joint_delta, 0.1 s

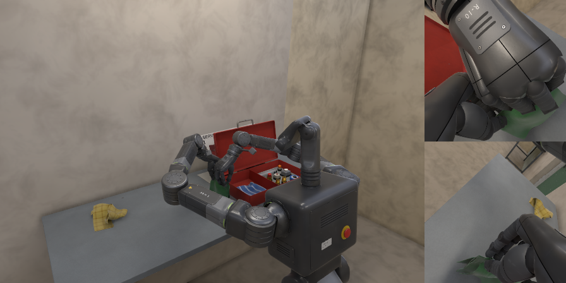R joints 101 22 -75 90 106 -71 -22, 466 41 148, 0 0 -100, -1 100 0, 1, tips 15 35 125, 21 50 125, 4 52 126, -12 47 122, -28 49 109. L joints 104 26 -81 72 117 -75 -43, 554 41 147, 0 0 -100, -1 100 0, 0, tips 18 -37 125, 22 -53 126, 4 -50 126, -13 -46 122, -28 -49 109. Torso joints 205. Base. Camera -488 746 782, 78 -52 -34, -56 -83 -1

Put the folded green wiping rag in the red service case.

R501499499500499500502499t502524491i499489495m500492496r500500500l500500500 L500502501502500500499500t500475490i497515494m501508496r500499500l500500500 B509465501
